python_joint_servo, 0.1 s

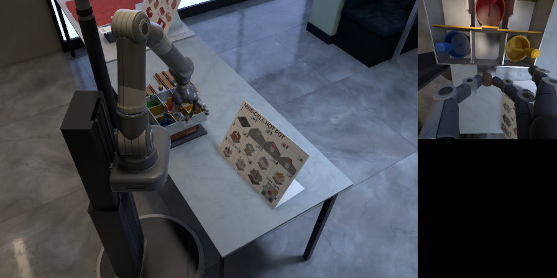R joints -89 17 -23 132 1 36 17, 218 365 1004, 3 2 -100, 85 52 4, 17, tips 0 -21 175, 30 95 176, 0 19 177, -30 94 177. Torso joints 843. Base. Camera 334 -921 2199, -1 69 -73, 100 1 0
arm.servo_j([-1.554, 0.298, -0.407, 2.296, 0.020, 0.634, 0.301])
arm.gripper.move(0.017)
arm.move_thumb(0.000, -0.021, 0.175)
arm.move_index(0.030, 0.095, 0.176)
arm.move_middle(0.000, 0.019, 0.177)
arm.move_ring(-0.030, 0.094, 0.177)
torso.move(0.843)
base.move(0.000, 0.000, 0.000)

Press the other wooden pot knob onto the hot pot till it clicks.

arm.servo_j([-1.548, 0.307, -0.402, 2.300, 0.031, 0.621, 0.299])
arm.gripper.move(0.002)
arm.move_thumb(0.000, 0.004, 0.163)
arm.move_index(0.030, 0.094, 0.176)
arm.move_middle(0.000, -0.019, 0.156)
